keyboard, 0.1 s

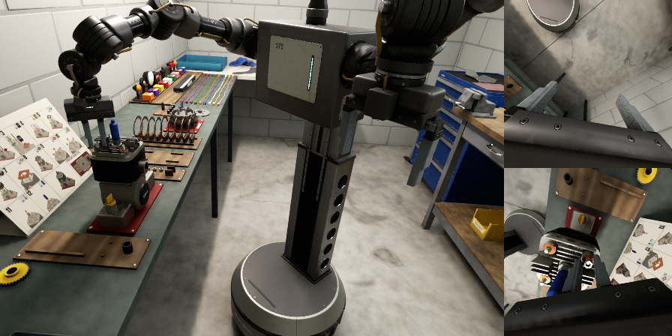R -408 376 786, 0 100 0, -89 0 -46, 21. L 203 215 427, 0 100 0, 63 0 -78, 110. Base. Camera 1442, 2 49 87, 100 -5 0

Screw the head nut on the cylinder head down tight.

R> w1 q8 x21
